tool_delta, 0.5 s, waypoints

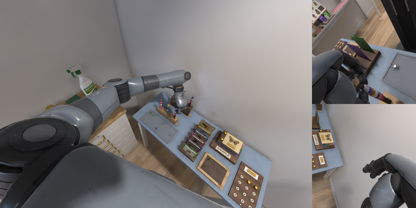R 708 197 -139, 1 96 -28, 13 28 95, 96, tips 17 -13 122, 29 106 123, 6 107 125, -18 107 121. L 140 602 406, 0 100 1, -34 -1 94, 3, tips 16 -31 108, 25 -57 109, 6 -45 63, -13 -42 56. Base. Head 22 53. Camera 1559, 0 80 60, 100 0 0

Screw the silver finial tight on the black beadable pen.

R500500500499500500500t500500500i500500500m500500500r500500500 L501505500499500399509t501504499i501492500m500500506r500501505 B500500500 E500500
